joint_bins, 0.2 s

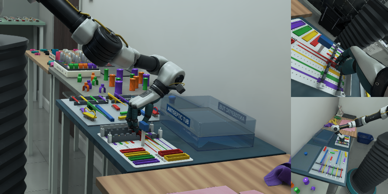R joints 2 50 65 74 -115 -149, 193 -525 30, -8 10 -99, -67 73 13, 0, tips 15 39 124, 24 52 126, 6 53 125, -10 43 56, -22 42 51. Torso joints 448. Base. Camera -1330 -982 542, 93 27 -24, 29 -96 6

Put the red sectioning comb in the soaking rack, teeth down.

128 128 128 128 128 128 0 128 128 128 128 128 128 128 128 128 128 128 128 128 128 128 128 128 128 128
